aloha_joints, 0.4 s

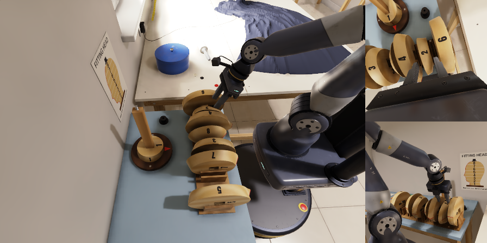R joints 30 -3 122 20 42 -42, 352 -112 135, 41 2 -91, 0 -100 -2, 41. Torso joints 371. Base. Camera 489 367 627, 0 -62 -79, -100 4 -3
[0.526, -0.049, 2.128, 0.345, 0.726, -0.739, 0.37, 0.371, 0.000, 0.000, 0.000]

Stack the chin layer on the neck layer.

[0.478, 0.120, 2.154, 0.416, 0.529, -0.803, 0.33, 0.371, 0.000, 0.000, 0.000]
